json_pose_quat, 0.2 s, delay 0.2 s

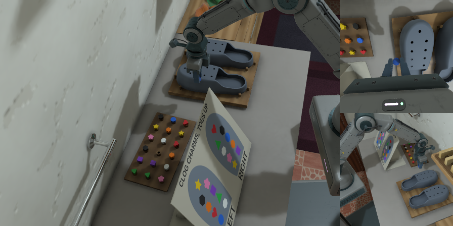R 566 -240 125, 1 0 -100, -30 -96 -1, 20. Base. Camera 564 863 1272, 7 -63 -77, -100 -1 -8
{"arm": {"position": [0.566, -0.240, 0.125], "rotation": [0.003, -0.989, 0.150, -0.003], "gripper": 0.020}, "base": [0.000, 0.000, 0.000]}

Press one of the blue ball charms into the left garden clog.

{"arm": {"position": [0.519, -0.275, 0.133], "rotation": [-0.001, -0.990, 0.143, -0.001], "gripper": 0.017}}
